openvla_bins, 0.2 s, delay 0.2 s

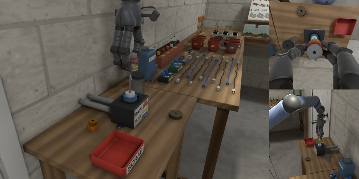R -14 -89 635, -2 90 43, -46 37 -81, 37, tips 0 -30 176, 15 30 178, -15 28 178. Camera 398, 2 -91 -42

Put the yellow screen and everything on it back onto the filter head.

127 145 137 128 128 128 37 128 128 128 128 128 128 128 128 128
